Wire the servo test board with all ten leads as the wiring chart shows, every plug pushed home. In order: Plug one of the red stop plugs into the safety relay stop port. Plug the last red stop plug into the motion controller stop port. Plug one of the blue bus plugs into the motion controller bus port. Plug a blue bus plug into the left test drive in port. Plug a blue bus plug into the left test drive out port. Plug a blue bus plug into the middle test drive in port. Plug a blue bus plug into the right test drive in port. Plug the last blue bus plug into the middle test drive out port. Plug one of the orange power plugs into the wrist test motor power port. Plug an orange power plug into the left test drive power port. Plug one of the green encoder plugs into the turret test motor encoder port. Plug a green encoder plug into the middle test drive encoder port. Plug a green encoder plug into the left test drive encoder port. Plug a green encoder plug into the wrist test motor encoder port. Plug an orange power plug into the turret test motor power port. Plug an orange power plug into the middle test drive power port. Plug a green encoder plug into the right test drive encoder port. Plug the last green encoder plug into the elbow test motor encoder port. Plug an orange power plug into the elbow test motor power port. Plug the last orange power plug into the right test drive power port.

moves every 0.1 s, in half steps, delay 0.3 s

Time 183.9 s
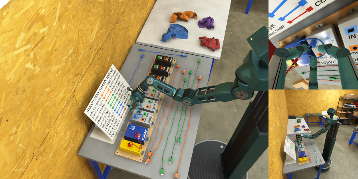C551 R484856489485594471596521520028t500478653i519511652m481511652e569816483

R501488504
R500478506501498502500t500498500i502501500m498501500
R498466501500494506500
R495462490499492510500i502501500
R490462478498490512500
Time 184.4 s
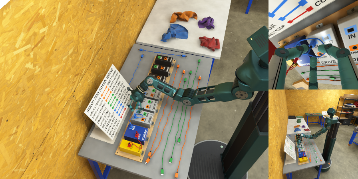C551 R484855490486594470596521520028t500478653i519511652m481511652e569816483

R488472471498490512500
R488484471499490510500
R491496474498494506500
R496500484499496504500
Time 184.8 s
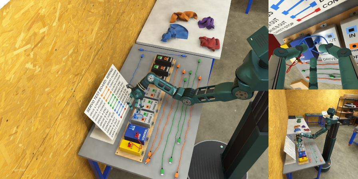C551 R483847488481593469593527525032t500476653i521512652m479512652e568815484

hold
R500500500500500500500
hold
R500500500 B500500499
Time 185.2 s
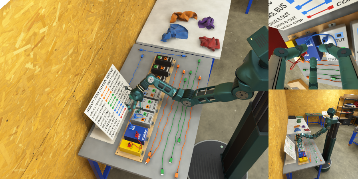C551 R481845483478592468590532530032t500476653i521512652m479512652e568816482

B496500493
B490500481
R503498503 B483500468
B477501456
R507496504 B471501445
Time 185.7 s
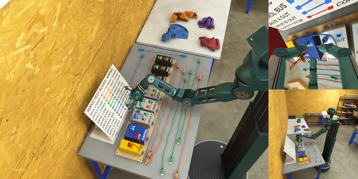C551 R481845484478592468590532529032t500476653i521512652m479512652e569816482

B467502437
B463502431
B461502427
B461503425
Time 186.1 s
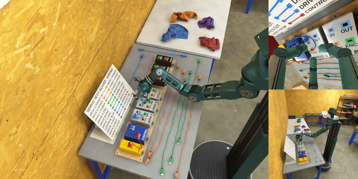C551 R496845505474592471593532517032t500476653i521512652m479512652e582816492

R502498501 B461503423
R501500502500502500500 B463502429
R498500499 B466502436
B471502443
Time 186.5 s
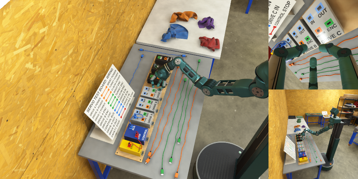C551 R526845534468592477595532497032t500476653i521512652m479512652e608816503

B477501454
R494502498 B483501468
B490501480
B497500489
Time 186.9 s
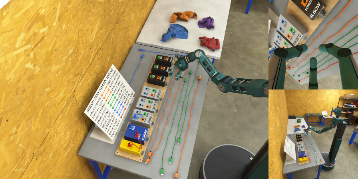C551 R559845554464592484592532477032t500476653i521512652m479512652e632816508

R494502498500498500500 B506500488
B514500476
R499504504 B523500459
B530499444
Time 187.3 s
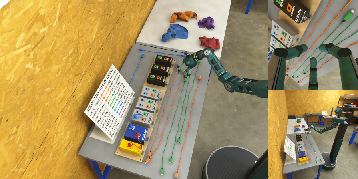C551 R570845559463592487590532472032t500476653i521512652m479512652e640816508

R502502507 B537498432
B541497426
R501502504500502500500 B543497423
B543497423
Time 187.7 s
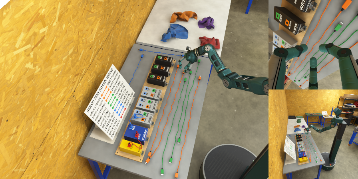C551 R575845575462592490587533464032t500476653i521512652m479512652e640816518

B542497425
R502498499 B539497431
B534498440
R501498498 B527498453
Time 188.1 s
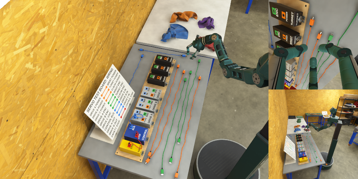C551 R594845610461592499577532445032t500476653i521512652m479512652e645816539

B520499466
R497496495 B511499482
R497496495500498500500 B506499497
R497498495 B510499507
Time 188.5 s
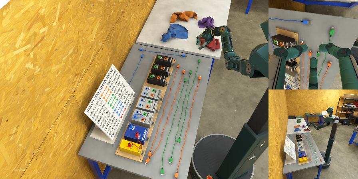C551 R615846634461592506566532432032t500476653i521512652m479512652e653816555

R499498498 B522500515
B534500523
R493508510 B545501528
B553501533
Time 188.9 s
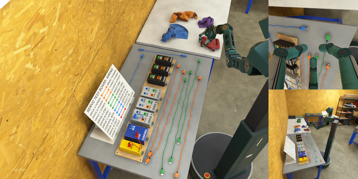C551 R618845639461592507565533431032t500476653i521512652m479512652e653816560

B560501537
B564502540
B566502542
B567502541
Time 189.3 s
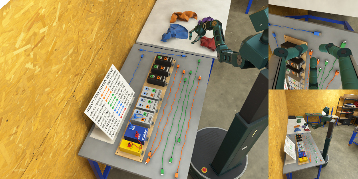C551 R597845651461592503570532436032t500476653i521512652m479512652e639816575

R498502501 B565502539
B561502537
B554502532
B545501527
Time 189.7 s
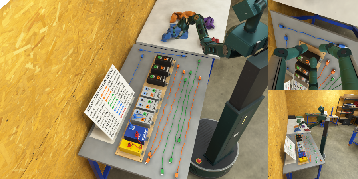C551 R565845667461592499577532445032t500476653i521512652m479512652e616816596

B535501521
B524500514
R507496498 B511500507
hold
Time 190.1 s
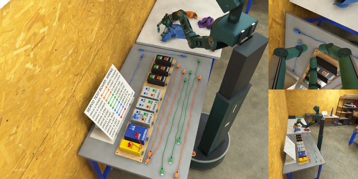C551 R536846678461592495582532452032t500476653i521512652m479512652e594816612

hold
hold
hold
hold
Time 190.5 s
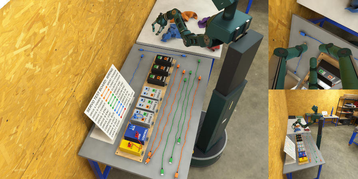C551 R528846681461592494583532455032t500476653i521512652m479512652e588816616

R498502501
hold
hold
R501500498
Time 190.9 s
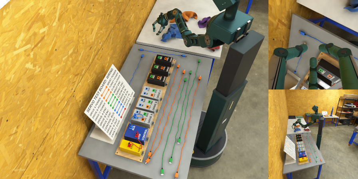C551 R529845680461592494583532455032t500476653i521512652m479512652e588816616

R500514500e500512500
R499532502e500530500
R499546502e500542500
R500550500e501546498
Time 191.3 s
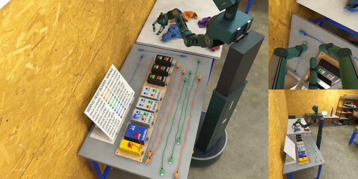C551 R529845680461592494583532455032t500476653i521512652m479512652e588816616

R500548500e501544498
R501542498e500542500
R500528500e499538502
R500512500
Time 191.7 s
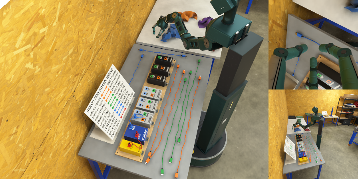C551 R529854680461592494583532455032t500476653i521512652m479512652e588824616

hold
hold
hold
hold
